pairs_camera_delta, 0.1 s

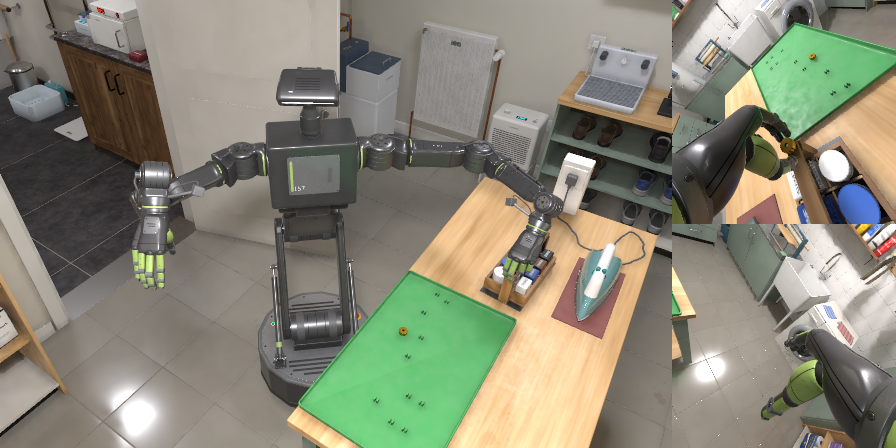R -411 104 1286, -1 77 64, -4 64 -77, 96, tips 15 -12 123, 21 106 124, 4 106 125, -13 107 122, -28 104 102. L 528 141 1590, -1 77 63, 64 -48 60, 30, tips 15 -25 124, 24 -70 126, 6 -70 126, -10 -41 60, -22 -40 55. Base. Camera 1256, 0 -77 -64

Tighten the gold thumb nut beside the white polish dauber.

R: position x=+0 y=-1 z=+0 thumb thumb_x=+0 thumb_y=+0 thumb_z=+0 | L: position x=-1 y=-1 z=+0 rotation rx=+0.1 ry=-18.8 rz=-14.9 grip=+1 thumb thumb_x=+0 thumb_y=+0 thumb_z=+0 index index_x=+0 index_y=+1 index_z=+0 middle middle_x=+0 middle_y=+0 middle_z=+0 ring ring_x=+0 ring_y=+0 ring_z=+4 little little_x=+0 little_y=+0 little_z=+2 | base forward=+0 left=+0 turn_left=+0.0
